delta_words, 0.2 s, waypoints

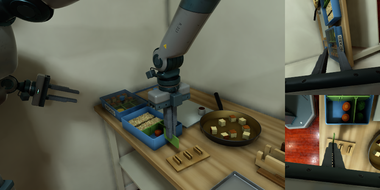R 59 408 575, 0 100 0, 87 0 49, 3. L -339 354 839, 82 44 37, -39 90 -22, 30. Base. Camera 512, -4 41 91, 100 9 0

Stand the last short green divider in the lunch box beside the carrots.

R left 27 up 15 away 59 ccw 5 close 3 L right 1 away 1 tipaway 0 B500500500
